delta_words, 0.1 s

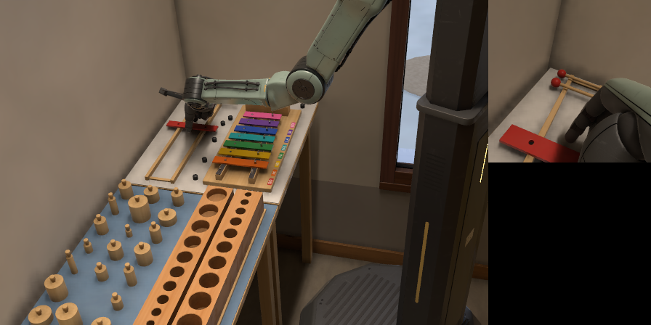R -247 1043 1627, -30 94 16, 32 -6 95, 19, tips 19 29 148, 20 83 150, 8 53 89, -13 48 79. Base. Camera 1814, -5 60 80, 100 8 0

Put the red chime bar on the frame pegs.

R down 7 tipaway 0 close 4t500502500i500497499m499500500r500500500 B500500500
